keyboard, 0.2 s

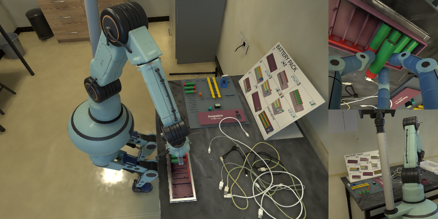R 31 797 415, 9 98 18, -9 -17 98, 20, tips 0 -22 146, 13 9 145, -14 9 145. Base. Camera 880, -4 77 64, 100 5 0

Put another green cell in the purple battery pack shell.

> a3 f12 s20 x15
